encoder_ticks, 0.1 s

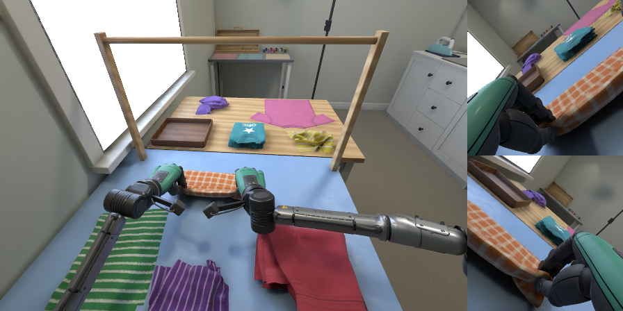R joints 78 25 -97 97 1 -61 91, 591 36 829, 45 10 -89, 87 18 46, 0, tips 15 41 123, 21 53 126, 5 51 125, -12 48 120, -27 58 109. L joints 12 19 -5 110 18 -47 2, 590 218 828, 45 -7 -89, -88 15 -46, 0, tips 14 -34 125, 22 -47 125, 4 -48 126, -12 -47 121, -27 -56 109. Torso joints 223. Base. Head 6 29. Camera 157 9 1287, 79 9 -60, 10 -100 -1
2937,2332,940,3153,2065,1356,3085,0,15,41,123,21,53,126,5,51,125,-12,48,120,-27,58,109,2189,2259,1996,3294,2255,1518,2066,0,14,-34,125,22,-47,125,4,-48,126,-12,-47,121,-27,-56,109,223,0,0,2048,2113,2373

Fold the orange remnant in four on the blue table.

2939,2335,925,3171,2076,1340,3089,0,17,54,118,20,42,122,5,48,123,-12,48,120,-27,58,109,2167,2262,1998,3312,2250,1506,2070,0,15,-46,122,21,-43,123,4,-45,125,-13,-46,120,-27,-56,109,221,0,0,2048,2113,2372
